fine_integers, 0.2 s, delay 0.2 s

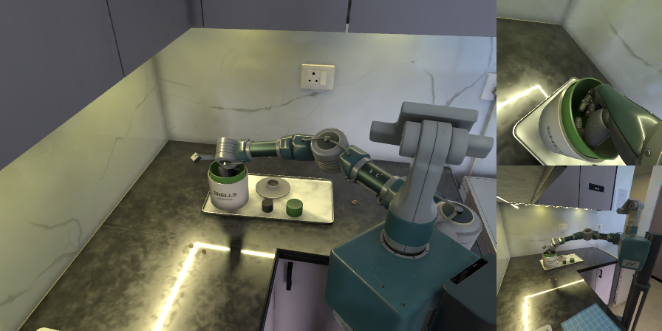R 758 -7 84, -1 -1 -100, 89 -45 0, 4, tips 17 33 107, 18 61 108, 7 43 74, -10 40 66, -21 39 60. Base. Camera -206 459 884, 71 -41 -56, -52 -85 -3
75778,-746,8366,26686,16440,-186,370,1747,3325,10668,1800,6073,10795,654,4318,7394,-955,3987,6558,-2122,3910,5954,0,0,0

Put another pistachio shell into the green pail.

74830,-2091,15095,26634,16559,-185,1266,1747,2725,10668,1701,6673,10795,651,4329,7417,-958,3995,6564,-2103,3907,5963,-8,4,0
